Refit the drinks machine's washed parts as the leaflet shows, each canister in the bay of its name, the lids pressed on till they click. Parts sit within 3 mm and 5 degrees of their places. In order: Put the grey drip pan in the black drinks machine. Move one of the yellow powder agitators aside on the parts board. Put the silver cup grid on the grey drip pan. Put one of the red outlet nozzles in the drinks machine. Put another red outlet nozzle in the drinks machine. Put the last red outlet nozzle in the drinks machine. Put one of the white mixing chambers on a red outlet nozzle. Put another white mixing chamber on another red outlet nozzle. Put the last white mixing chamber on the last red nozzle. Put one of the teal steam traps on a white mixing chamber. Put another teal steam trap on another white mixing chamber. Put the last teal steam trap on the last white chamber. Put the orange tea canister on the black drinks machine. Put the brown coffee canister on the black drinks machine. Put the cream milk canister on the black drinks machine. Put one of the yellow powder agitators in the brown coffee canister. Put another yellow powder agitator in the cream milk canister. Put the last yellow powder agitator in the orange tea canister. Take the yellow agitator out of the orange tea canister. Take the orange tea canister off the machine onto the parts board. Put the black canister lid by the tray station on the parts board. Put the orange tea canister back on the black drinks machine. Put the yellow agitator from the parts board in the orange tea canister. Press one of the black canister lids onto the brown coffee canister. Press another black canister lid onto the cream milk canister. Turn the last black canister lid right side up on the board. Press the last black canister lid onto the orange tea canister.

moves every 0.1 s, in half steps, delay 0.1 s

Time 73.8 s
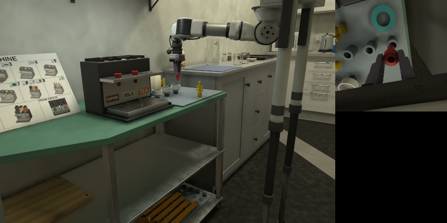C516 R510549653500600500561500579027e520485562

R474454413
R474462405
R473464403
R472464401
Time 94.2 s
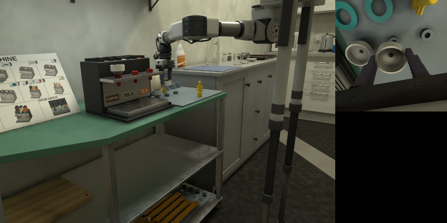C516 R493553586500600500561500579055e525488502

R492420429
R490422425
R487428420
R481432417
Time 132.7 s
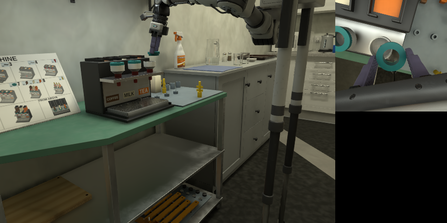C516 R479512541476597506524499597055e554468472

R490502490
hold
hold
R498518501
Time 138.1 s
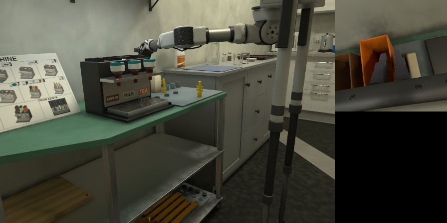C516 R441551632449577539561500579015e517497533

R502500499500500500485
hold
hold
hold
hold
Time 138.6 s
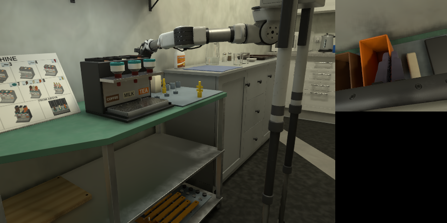C516 R441551632449576539561500579003e517497533

hold
R498488501
R501472497
R512444489500502500500
R527424478498506501500
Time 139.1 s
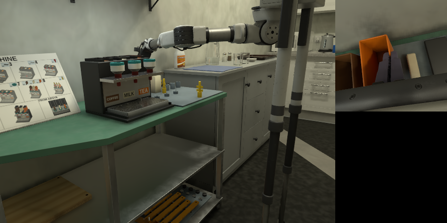C516 R441548632449576539561500579003e517494531

R540410466497508499500
R548408459497508499500
R553408455496510500500
R553410452496510500500
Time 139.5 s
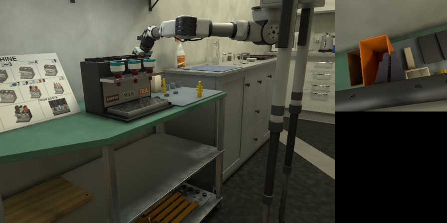C516 R450530625451577541565501576003e520483519

R549410445496508500500
R541412438496506500500
R532414430496502500500
R522416421496498500500
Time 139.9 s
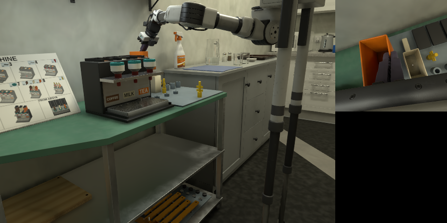C516 R460511613453578541569504572003e526473507

R511422414496496500500
R503428407494494501500
R493438401494494501500
R485448396494494501500
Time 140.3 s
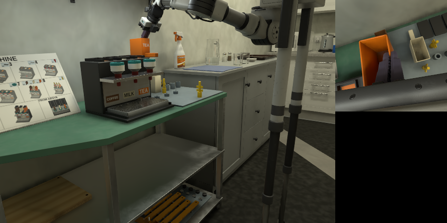C516 R462496595451579536566507574003e534466495

R478466391494492501500
R475482390492492502500
R475494406492494502500
R478502428494496501500
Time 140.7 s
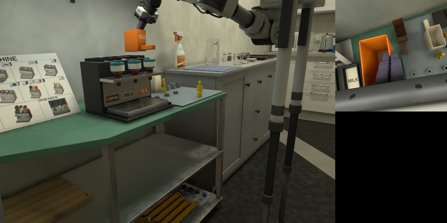C516 R458490573448580530562511577003e542465485

R486504459
hold
hold
hold
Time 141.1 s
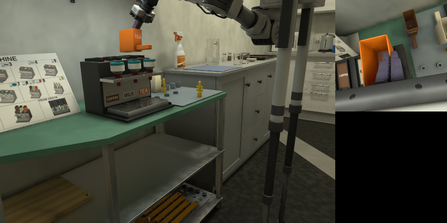C516 R456490565448581528562513578003e543466483

R503510501497498499500
R504518503
R504518503
R501510502
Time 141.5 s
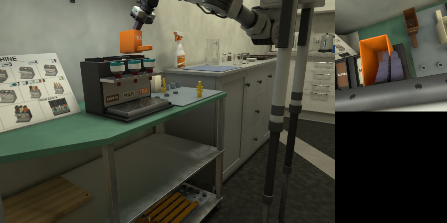C516 R456492566448581527561514578003e543466483

R500506500
hold
R500500504
R499500507
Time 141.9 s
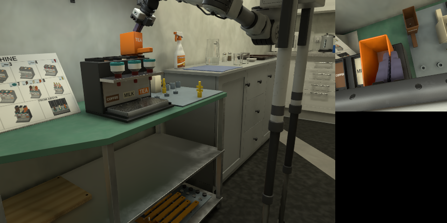C516 R456494566448581527561513578003e543467483

R498502501506500499500
R499504494513502499500
R499506489518500499500
R499506489516500500500
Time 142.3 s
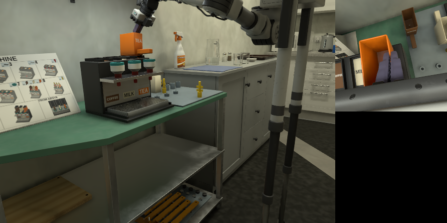C516 R456495565449580531561509579002e544470480

R499508489513500499500
R500508491512500500500
hold
R499502498502500499500
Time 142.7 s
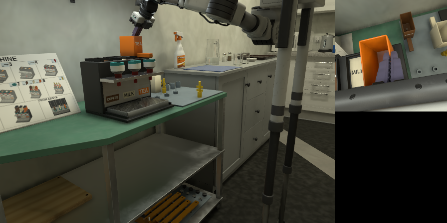C516 R456496563449577538561501579002e545475477

hold
hold
R500504500501500502513
hold
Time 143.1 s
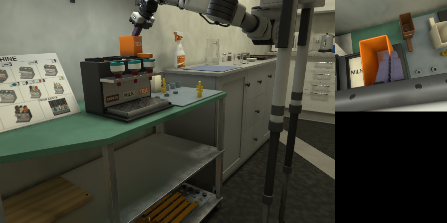C516 R456496563449577538561501579002e545475477

hold
hold
hold
hold
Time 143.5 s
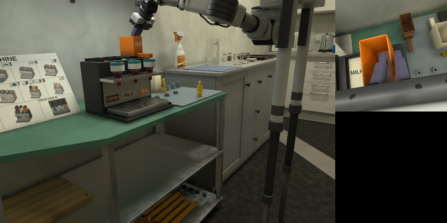C516 R456496563449577539561501579015e545475477

R500470500
R498444505
R496452534
R492484564499500498500
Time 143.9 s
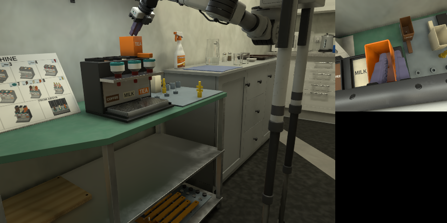C516 R456489565449577539561501579015e544471480

R491514586
R491532590
R492544592
R489550591
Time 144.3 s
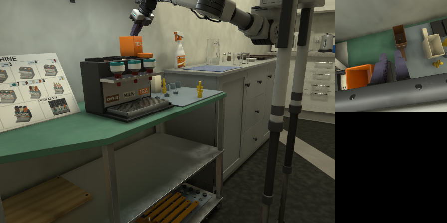C516 R454493582449577538561501579015e537470488

R486558586
R484564578500498500500
R482574565
R478582556
